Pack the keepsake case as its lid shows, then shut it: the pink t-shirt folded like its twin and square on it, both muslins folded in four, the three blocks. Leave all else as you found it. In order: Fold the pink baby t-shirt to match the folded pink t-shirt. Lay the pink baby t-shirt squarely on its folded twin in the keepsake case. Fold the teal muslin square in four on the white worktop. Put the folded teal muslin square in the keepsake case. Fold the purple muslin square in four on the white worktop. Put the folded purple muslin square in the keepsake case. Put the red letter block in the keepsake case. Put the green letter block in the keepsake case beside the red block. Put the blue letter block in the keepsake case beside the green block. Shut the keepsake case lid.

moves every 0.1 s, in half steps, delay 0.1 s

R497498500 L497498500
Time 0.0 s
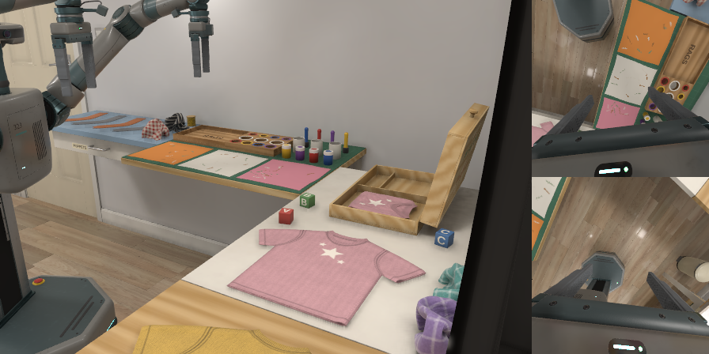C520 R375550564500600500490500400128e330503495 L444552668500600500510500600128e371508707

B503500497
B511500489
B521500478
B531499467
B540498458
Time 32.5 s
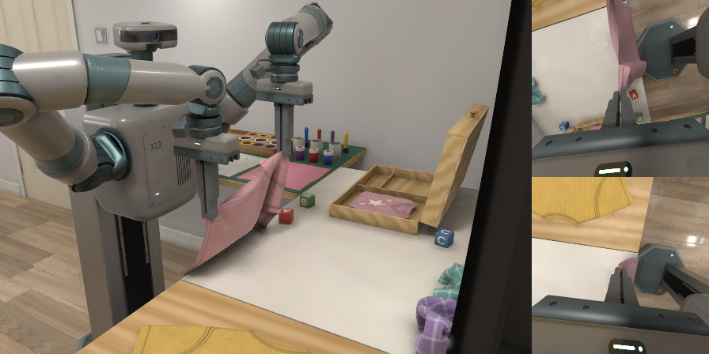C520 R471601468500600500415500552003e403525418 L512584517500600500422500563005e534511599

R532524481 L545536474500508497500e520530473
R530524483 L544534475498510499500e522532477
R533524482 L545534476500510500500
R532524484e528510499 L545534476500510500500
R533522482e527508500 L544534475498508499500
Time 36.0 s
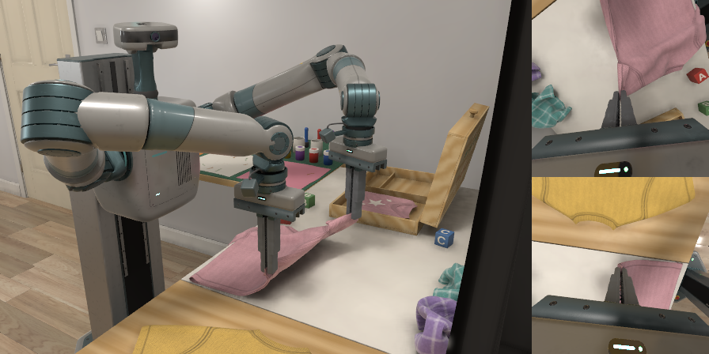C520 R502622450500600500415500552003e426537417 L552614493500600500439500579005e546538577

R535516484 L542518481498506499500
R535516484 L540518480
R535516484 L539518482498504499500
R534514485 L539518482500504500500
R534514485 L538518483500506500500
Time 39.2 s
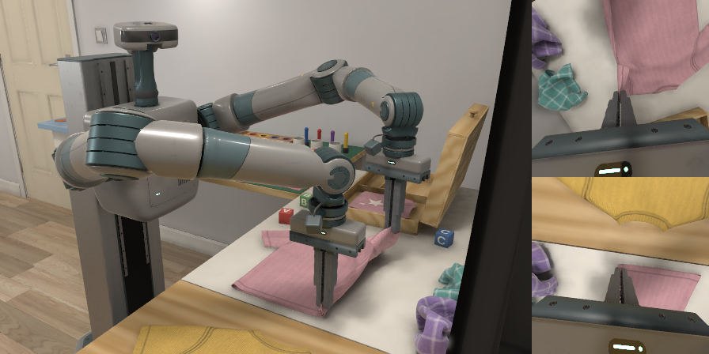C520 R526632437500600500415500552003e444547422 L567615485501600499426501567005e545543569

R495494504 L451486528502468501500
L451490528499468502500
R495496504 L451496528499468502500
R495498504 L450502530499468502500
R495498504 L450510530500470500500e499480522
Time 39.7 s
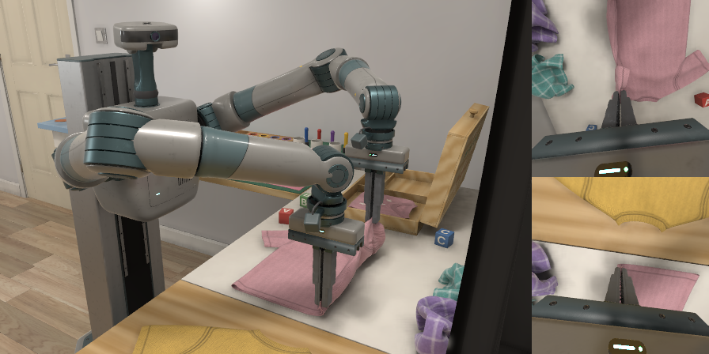C520 R526631438500600500415500552003e443546421 L557613491501600500412501547005e545536576

R495500504 L450516530500470500500e497482520
R494500505 L453522530500470500500e498486516
R492500504 L455526526500470503500e499492514
R492500504 L461530526500472503500
R494502505 L465532524499474502500
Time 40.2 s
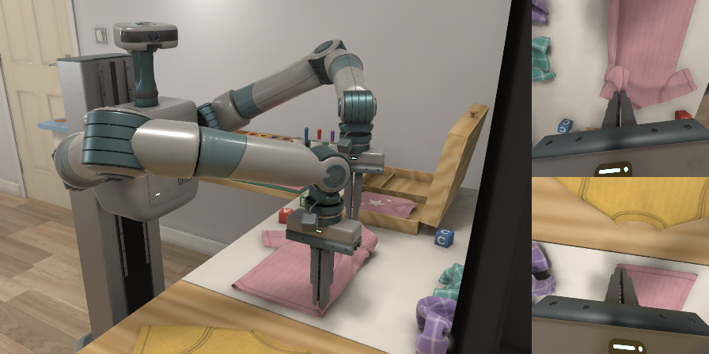C520 R525631438500600500415500552003e442546421 L547618497501600500403501525005e545532581

R494502505 L467538520500476500500
R494502505 L471544518500476500500
R494504505 L474552515500476500500
R494504505 L476552515500478500500
L484538511
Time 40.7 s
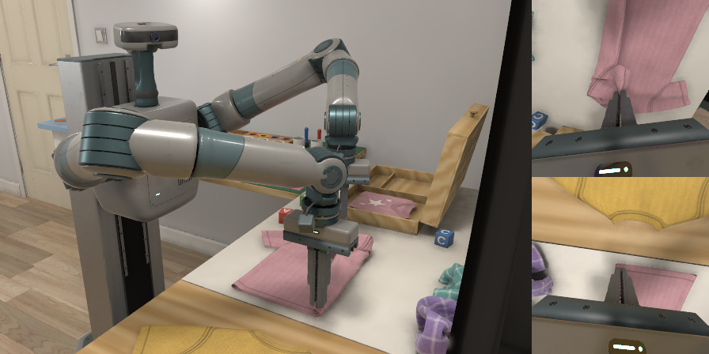C520 R523632439500600500415500552003e442547421 L541628500501600500400501507005e545533581

L492518507
L496504502499498502500
hold
L499498502
hold
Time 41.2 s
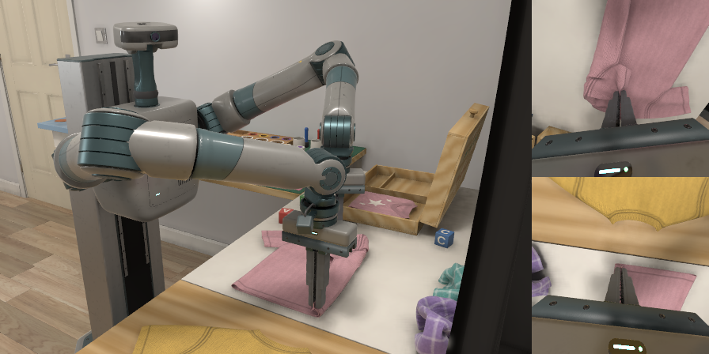C520 R523633439500600500415500552003e441547420 L540631501500600500400500503005e546534582

L501500506
R496500502 L503502510
L506504515
R496500502 L507506518
R496500502 L506506515
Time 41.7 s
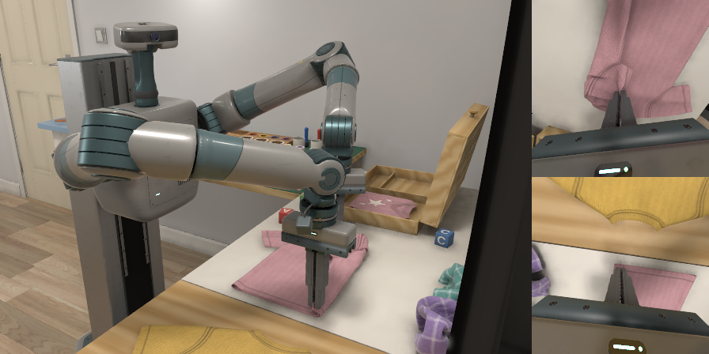C520 R523633439500600500415500552003e441547420 L541632503500600499400500503005e546534583

hold
hold
hold
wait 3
R496496502500500500517 L496498502500500500515
R495496504 L494498501
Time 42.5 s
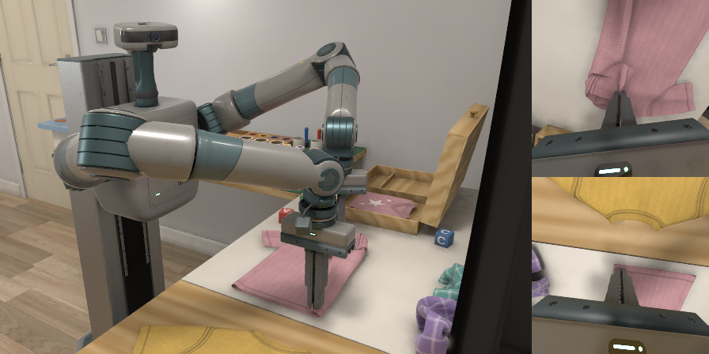C520 R522633439500600500415500552003e441547420 L541633504500600499400500503005e547535584

R494496505500500500521 L493498502500500500525
R492496507 L492498501
R491498506500500500503 L492498501500500500503
R488498509e499494502 L490498503
R486498509 L489496504500500500503
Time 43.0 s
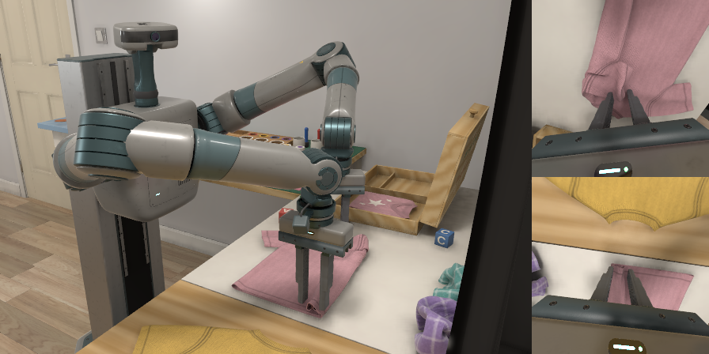C520 R521633440500600500415500552033e440546420 L540633504500600500400500503033e547534584

R480496513 L485496506
R475498516500500500505 L482494507
R471498518 L480494507
R471498518 L480494507
R479498514 L485494506
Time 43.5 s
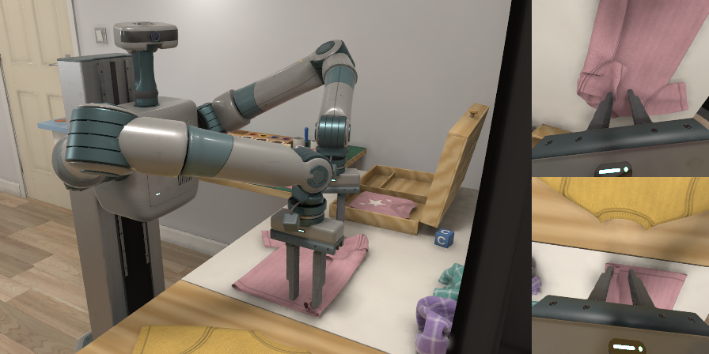C520 R516633443500600500415500552038e437544419 L536632505500600500400500503036e546533584

L492496504500500500503
R495498504
hold
hold
hold
hold
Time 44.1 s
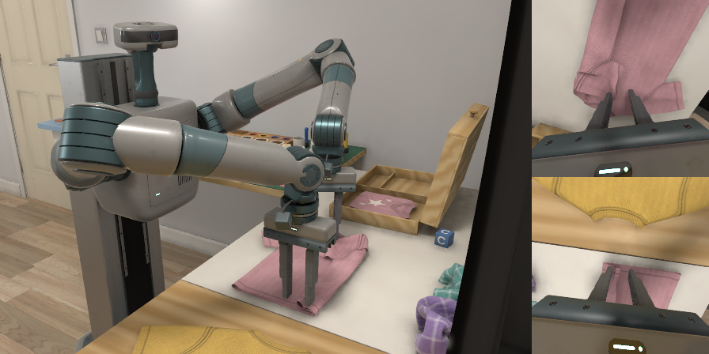C520 R514633444500600500415500552038e436544418 L535632505500600500400500503039e546533584

hold
R498482503 L500484503500504500500
R495470504 L502472504500508500500e495488504
R492464507 L504466505500512500500e495488506
R484470511500500500497 L507472508500516500500
R473482520500500500497 L516484512500524500500
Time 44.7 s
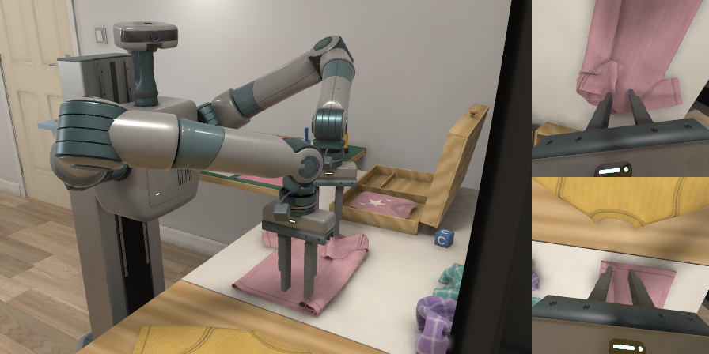C520 R513628445500600500415500552035e434542419 L536627506500600500400500509039e545530586

R457492528 L531494516500530500500
R436500539e468486493 L546502522500536500500
R421502548499500502497 L555504526500538500500
R420502550 L552506524498538499500
R425504546 L544506521500536497500
